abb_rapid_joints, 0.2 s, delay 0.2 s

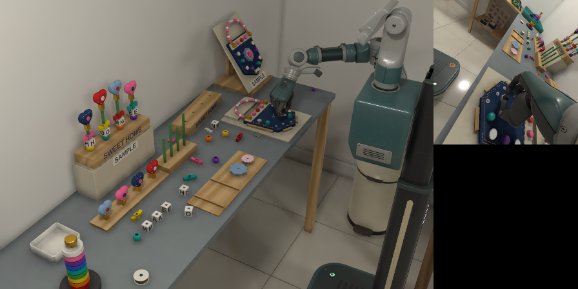R joints 59 76 -66 107 112 -64 -60, 440 -246 53, 0 0 -100, 15 99 0, 6, tips 18 32 107, 18 60 108, 6 45 64, -10 43 56, -21 42 51. Torso joints 623. Base. Camera -147 1460 1155, 38 -73 -57, -89 -46 0
MoveAbsJ [58.6,75.7,-66.2,106.9,112.4,-64.3,-60.2], vmax, fine, tool0;
g_MoveTo 5.9;
Set_thumb [17.6,31.8,106.8];
Set_index [17.9,60.5,108.4];
Set_middle [6.2,44.9,63.7];
Set_ring [-9.9,43.0,56.4];
Set_little [-21.4,41.8,51.2];
Set_torso [622.7];
Set_base [0.0,0.0,0.0];

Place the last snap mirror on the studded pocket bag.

MoveAbsJ [58.6,69.0,-66.6,106.6,108.6,-64.5,-58.2], vmax, fine, tool0;
g_MoveTo 0.0;
Set_thumb [18.3,38.4,103.5];
Set_index [18.9,53.7,105.2];
Set_middle [6.2,44.4,63.9];
Set_ring [-10.1,42.9,57.0];
Set_little [-21.0,41.8,51.0];
Set_base [0.1,0.1,0.0];
